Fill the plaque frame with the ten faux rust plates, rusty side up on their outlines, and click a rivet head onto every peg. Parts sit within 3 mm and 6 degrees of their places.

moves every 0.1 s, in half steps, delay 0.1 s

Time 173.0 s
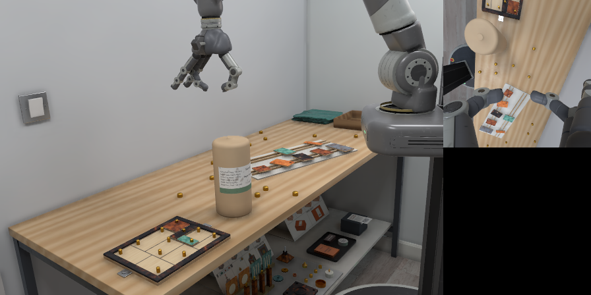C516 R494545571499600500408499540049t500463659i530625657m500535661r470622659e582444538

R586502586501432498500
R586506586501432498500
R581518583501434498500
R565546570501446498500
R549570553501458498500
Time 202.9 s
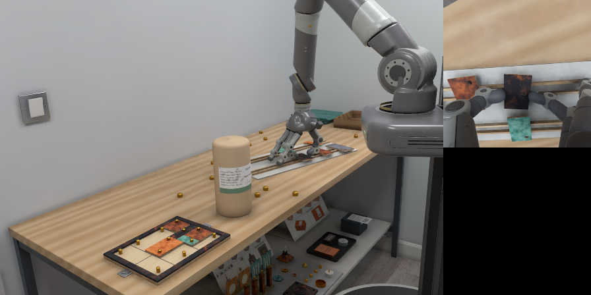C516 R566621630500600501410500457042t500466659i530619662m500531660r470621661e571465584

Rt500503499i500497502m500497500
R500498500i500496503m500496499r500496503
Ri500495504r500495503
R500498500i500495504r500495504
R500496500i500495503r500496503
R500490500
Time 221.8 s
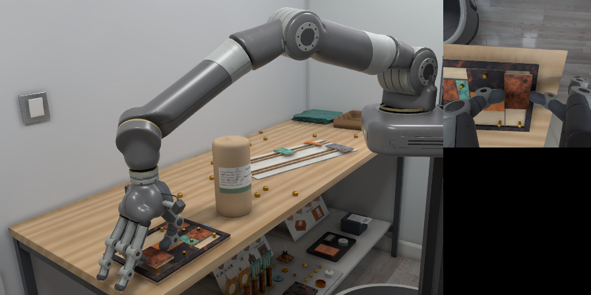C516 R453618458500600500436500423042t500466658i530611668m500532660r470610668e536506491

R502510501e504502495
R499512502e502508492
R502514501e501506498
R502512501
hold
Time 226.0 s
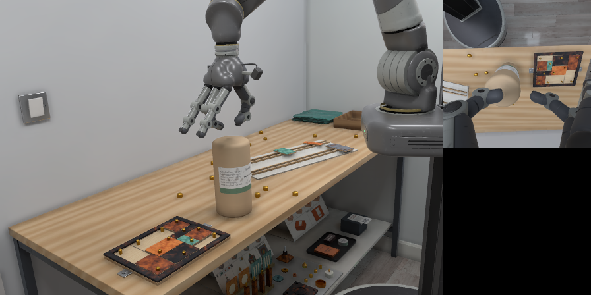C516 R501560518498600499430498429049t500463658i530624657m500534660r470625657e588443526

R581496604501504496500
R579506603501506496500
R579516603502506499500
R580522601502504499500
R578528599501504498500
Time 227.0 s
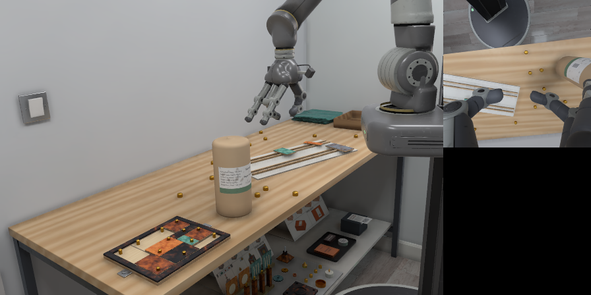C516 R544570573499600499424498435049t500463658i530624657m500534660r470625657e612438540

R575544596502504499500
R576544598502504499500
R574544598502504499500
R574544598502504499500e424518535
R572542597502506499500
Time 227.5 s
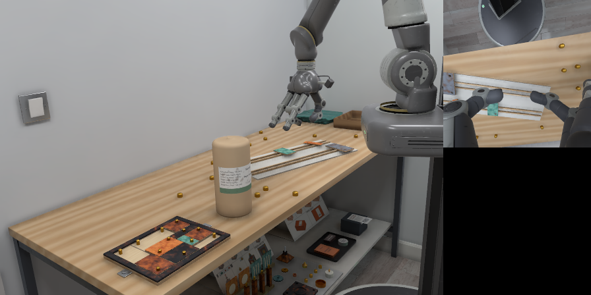C516 R565582599499600499422499438049t500463658i530624657m500534660r470625657e601439545

R572542593
R572542593502504499500
R572542593502504499500
R572542593502504501500
R574542593502504501500
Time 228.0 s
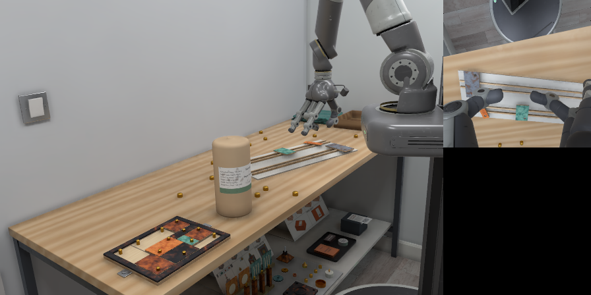C516 R585594625500600499419500441049t500463658i530624657m500534660r470625657e585447564

R572542591502504501500
R566544585502504499500e502550588
R557548572502504499500e517546580
R546550559e528542572
R531544538502502501500e527532553
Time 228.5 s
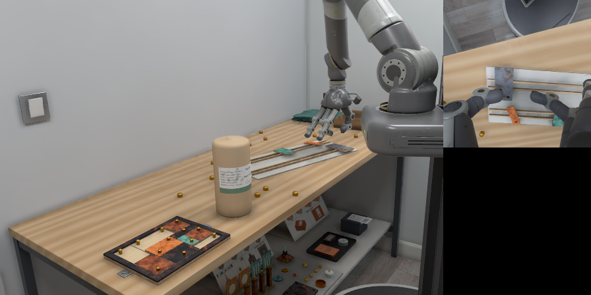C516 R603607649500600499417500444049t500463658i530624657m500534660r470625657e586460590

R512538518e525520536
R500524506e517510519
hold
hold
hold
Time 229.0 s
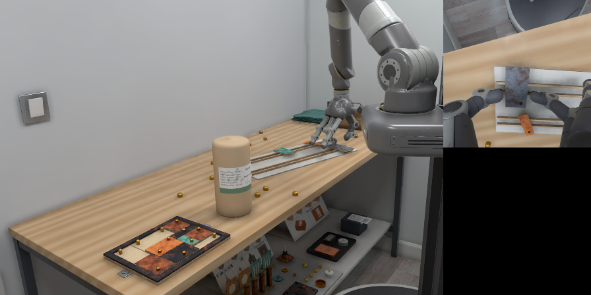C516 R608615654500600500416500445049t500463658i530624657m500534660r470625657e592466599

hold
hold
R500506500
R500512500
R502518501
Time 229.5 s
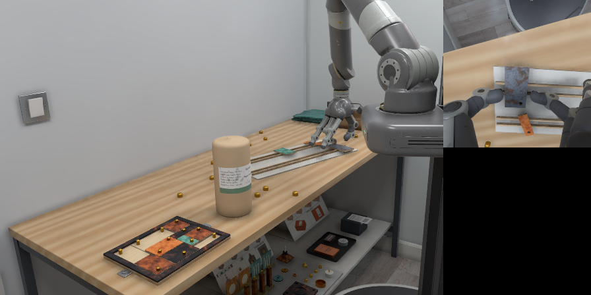C516 R608616654500600500416500445049t500463658i530624657m500534660r470625657e592466599

R502520499502500501500e513508512
R502518499e518504511
R500512500e514504510
R500508500
R498506499
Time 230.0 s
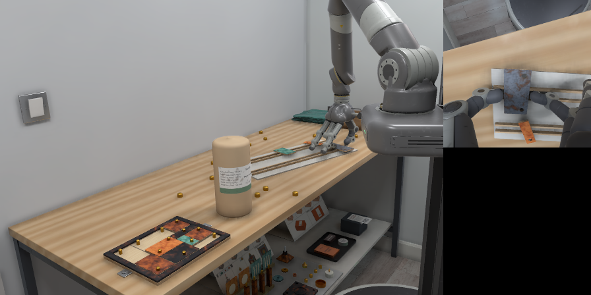C516 R608620654500600501416500445049t500463658i530624657m500534660r470625657e594468602

hold
hold
Rt500504500m500496500
R502500501t500505500m500495500
R502502501m500495500
R500502500m500495500
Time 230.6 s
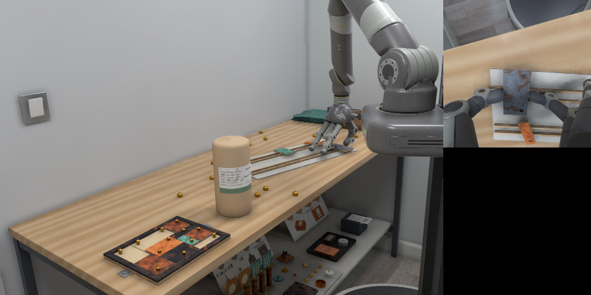C516 R608621654500600501416500445044t500465658i530624657m500532660r470625657e594468603

Rt500503499m500498499r500499501
Ri500496503r500496503
Ri500494505r500495504
Ri500494505r500495504
Rr500495504
Ri500497503
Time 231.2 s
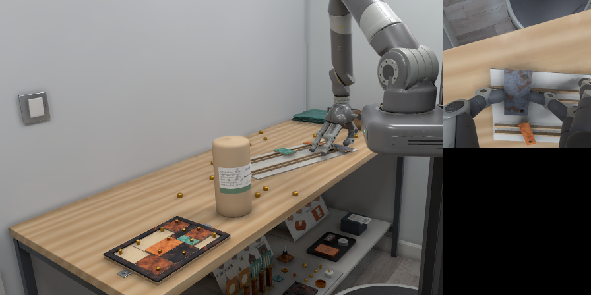C516 R608621654500600501416500445042t500466658i530619662m500531660r470620661e595468603

hold
hold
hold
Ri500500499r500499501
R501500498
Ri500500499
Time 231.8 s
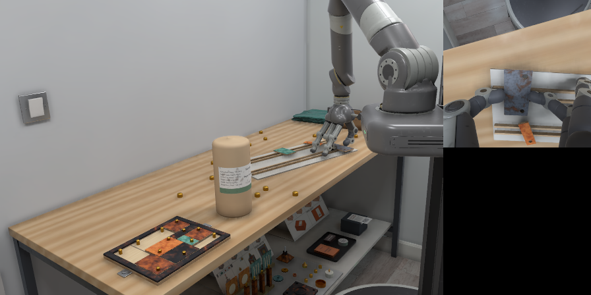C516 R608621654500600501416500445042t500466658i530616664m500531660r470617664e595468603

Ri500499501
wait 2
Ri500498501m500496499r500498501
R500498500t500503499i500497502r500497502
R500496500i500497502r500496502
R500494500i500497502r500497502
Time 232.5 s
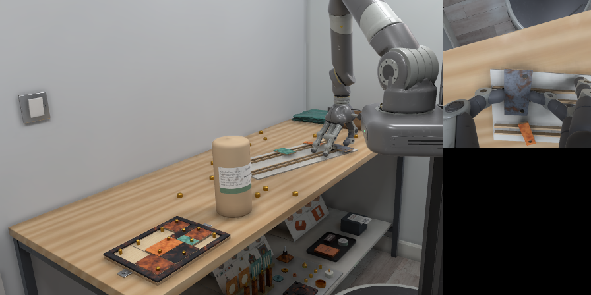C516 R608621654500600501416500445042t500466658i530613666m500531660r470614666e595468603

R500490500
R500484500
R497470497
R490456491500502500500
R472440473500506500500i500499501r500499501
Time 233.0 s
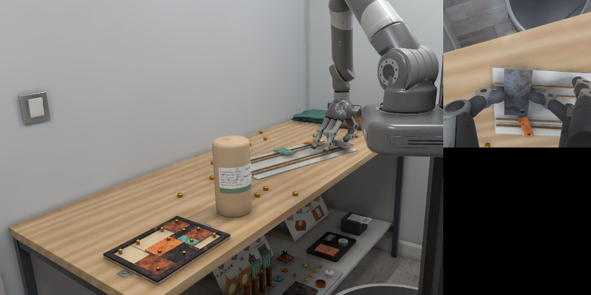C516 R607616653500600501416500445042t500466658i530611667m500531660r470611667e595466600

R452430455498510499500
R430432437498514499500
R417440425498518499500
R413446419500520500500
R409452416500520500500
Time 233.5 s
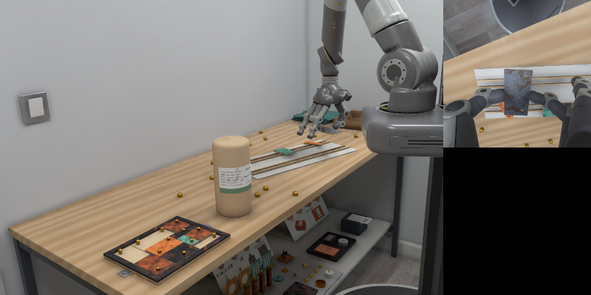C516 R590598638499600501410500456042t500466658i530610668m500531660r470610668e589452579

R409454416498518499500
R411454417498518499500
R411454417498520499500e509478422
R411454417498520499500
R407452418498518499500
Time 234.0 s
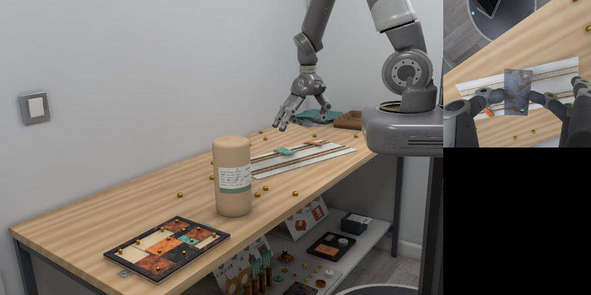C516 R566585615500600501403500474042t500466658i530610668m500531660r470610668e590443554

R409452418498518501500
R411454419498520501500
R411454419498520499500
R409454416498520499500
R409454416499520502500
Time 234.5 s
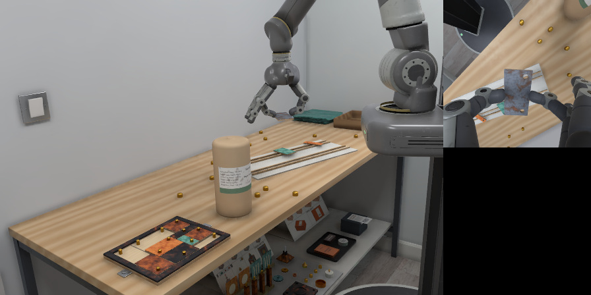C516 R541572592500600501400501492042t500466658i530610668m500531660r470610668e597440542

R411454419499520502500
R411454417498520501500
R410462414498518501500
R408468414498518501500
R408476412500520500500
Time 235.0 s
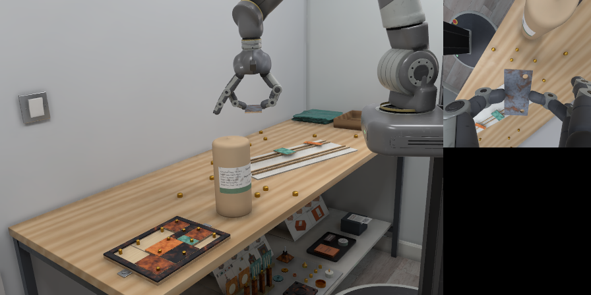C516 R516560569500600501401500511042t500466658i530610668m500531660r470610668e595440537

R409486410500520500500
R410496406498520501500
R410506406498520501500e437528457
R412520405499520502500
R416532406499520502500
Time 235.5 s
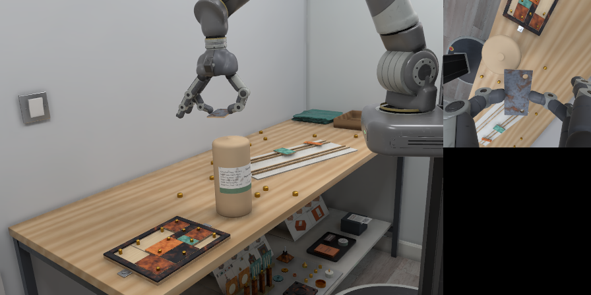C516 R491558543501600500405501530042t500466658i530610668m500531660r470610668e579446527

R422544409499518502500
R427556413499518504500
R431570414499516504500
R436578416499516502500
R441584421499516502500
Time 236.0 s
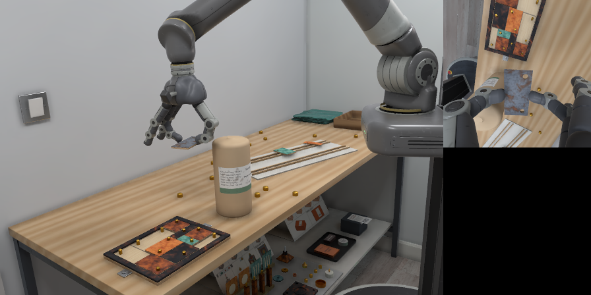C516 R470573518501600501412501547042t500466658i530610668m500531660r470610668e560459514

R442586424499514504500
R444588426499514504500
R445588429499514504500
R450586434499514502500
R457580444499510502500e462584466
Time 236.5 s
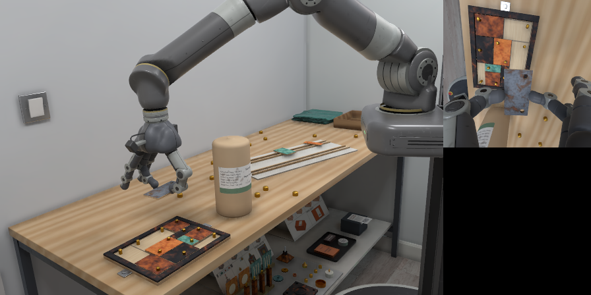C516 R455597496501600501419501559042t500466658i530610668m500531660r470610668e543481502

R466576459499508504500
R477572473499506504500
R485558487
R492542498
R498522501
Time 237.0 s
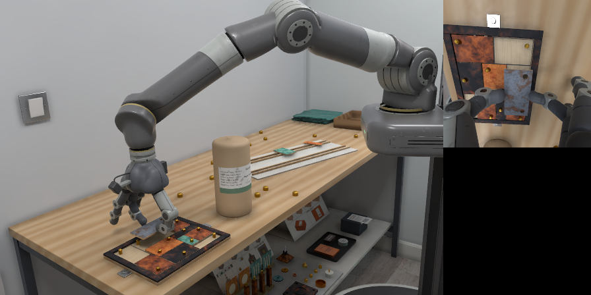C516 R448616487501600501423500564042t500466658i530610668m500531660r470610668e535501496

hold
hold
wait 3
R499498502
hold
hold
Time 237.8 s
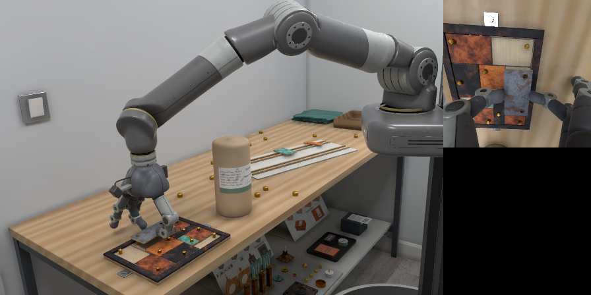C516 R448618487500600500423500563042t500466658i530610668m500531660r470610668e535502496

hold
R500504500500502500500
R500510500
R502512501
R502512501
R500512500
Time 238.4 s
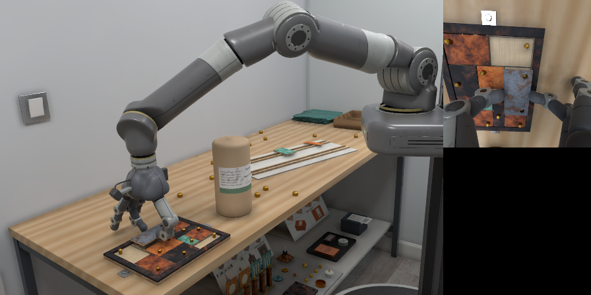C516 R448620487500600500423500564042t500466658i530610668m500531660r470610668e534503496

R500512500
R500506500
hold
hold
R500498500t500501499m500498499
R500496500t500501500m500499500
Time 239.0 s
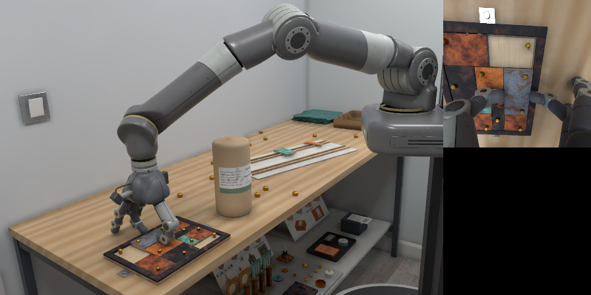C516 R448622487500600500423500564042t500466658i530610668m500531660r470610668e534505496

Rt500498500m500502500
Rt500497500m500503500
Rt500496501i500501499m500504501r500501499
Rt500497500i500507495m500502500r500507495
R500498500i500510492r500510492
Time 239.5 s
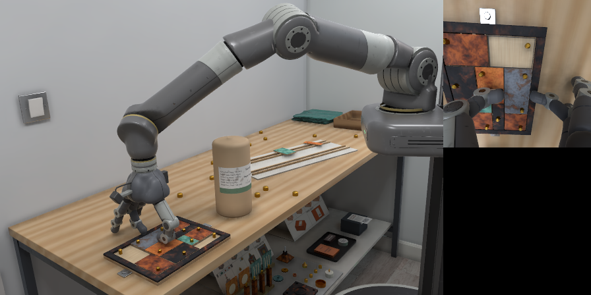C516 R448621487500600500423500564048t500464659i530611668m500534661r470611668e534504496

R499486502i500511492r500511492
R501472504i500508494r500508493
R503454519500498500500i500505496r500505496
R503444540500494500500i500502498
R506448576500488500500r500505496
